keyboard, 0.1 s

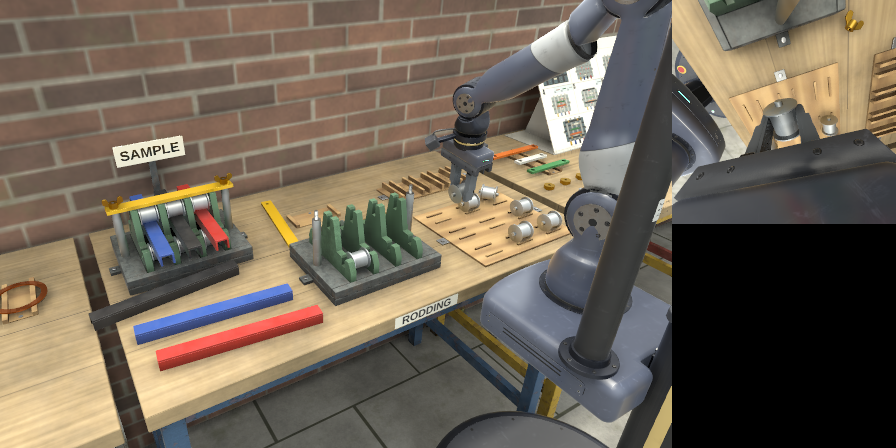R 282 502 1029, 2 99 13, -51 -10 86, 33. Base. Camera 633, 0 50 87, 100 0 0

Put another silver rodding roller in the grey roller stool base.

> a18 r10 s12 i1 j1 x33
